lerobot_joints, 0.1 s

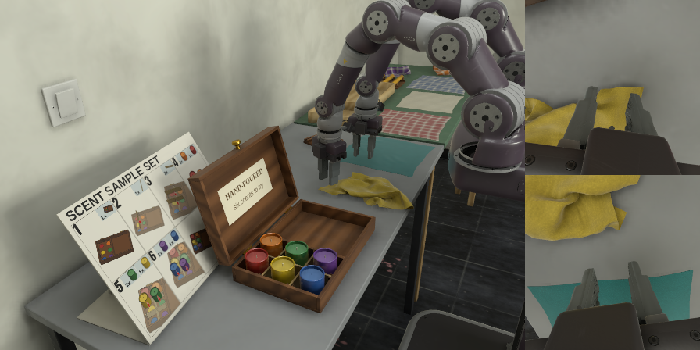R joints -14 32 27 98 2 23 -78, 425 -92 72, 0 2 -100, 100 0 0, 36. L joints -13 38 26 88 0 27 78, 466 94 62, 1 -1 -100, 90 -43 1, 35. Torso joints 721. Base. Camera 16 1147 650, 48 -75 -45, -85 -52 -6
{"right_j1.pos": -14.4, "right_j2.pos": 32.1, "right_j3.pos": 26.6, "right_j4.pos": 98.5, "right_j5.pos": 2.4, "right_j6.pos": 22.6, "right_j7.pos": -77.8, "right_grip.pos": 38, "left_j1.pos": -13.1, "left_j2.pos": 37.9, "left_j3.pos": 25.9, "left_j4.pos": 88.4, "left_j5.pos": 0.3, "left_j6.pos": 27.0, "left_j7.pos": 77.6, "left_grip.pos": 37, "t1.pos": 721.3, "forward.pos": 0.0, "left.pos": 0.0, "turn_left.pos": 0.0}

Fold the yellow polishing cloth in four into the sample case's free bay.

{"right_j1.pos": -11.0, "right_j2.pos": 31.0, "right_j3.pos": 27.0, "right_j4.pos": 99.6, "right_j5.pos": 1.9, "right_j6.pos": 22.1, "right_j7.pos": -80.8, "right_grip.pos": 38, "left_j1.pos": -15.8, "left_j2.pos": 41.8, "left_j3.pos": 25.4, "left_j4.pos": 84.9, "left_j5.pos": 0.6, "left_j6.pos": 26.8, "left_j7.pos": 80.1, "left_grip.pos": 37, "t1.pos": 721.3, "forward.pos": 0.0, "left.pos": 0.0, "turn_left.pos": 0.0}
